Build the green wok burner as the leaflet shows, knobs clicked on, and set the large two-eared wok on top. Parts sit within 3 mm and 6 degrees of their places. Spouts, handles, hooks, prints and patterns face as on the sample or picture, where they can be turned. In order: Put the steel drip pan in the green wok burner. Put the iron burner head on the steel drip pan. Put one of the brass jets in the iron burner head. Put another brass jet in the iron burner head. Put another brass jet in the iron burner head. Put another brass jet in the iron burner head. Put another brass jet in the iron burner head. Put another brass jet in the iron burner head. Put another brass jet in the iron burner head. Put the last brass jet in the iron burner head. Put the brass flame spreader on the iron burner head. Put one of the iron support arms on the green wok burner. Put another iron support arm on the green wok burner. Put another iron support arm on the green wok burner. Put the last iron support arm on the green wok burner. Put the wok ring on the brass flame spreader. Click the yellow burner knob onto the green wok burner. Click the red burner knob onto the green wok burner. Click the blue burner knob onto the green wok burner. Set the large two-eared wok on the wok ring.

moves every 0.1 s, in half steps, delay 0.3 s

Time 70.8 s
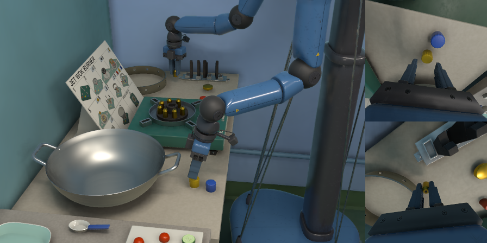C529 R488704719500600500591500459018e559631683 L505707531476597504484500401045e590637562

R508464400497480499500
R509464402499480498500
R510464399500482500500
R510466399498482501500
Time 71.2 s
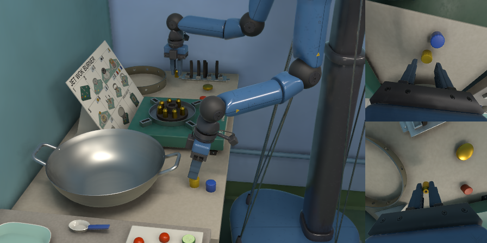C529 R490697700500600500596500471018e566634676 L505707531476597504484500401045e590637562

R510468399497480499500
R509472397499480498500
R508480395500480500500
R508486395498480501500
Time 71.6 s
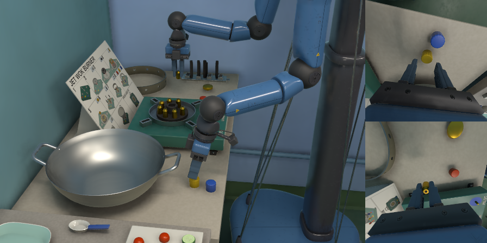C529 R493689678500600500599500486018e572636670 L505707531476597504484500401045e590637562

R508490395497478499500
R510494394499478498500
R509498393500480500500
R508502394498480501500
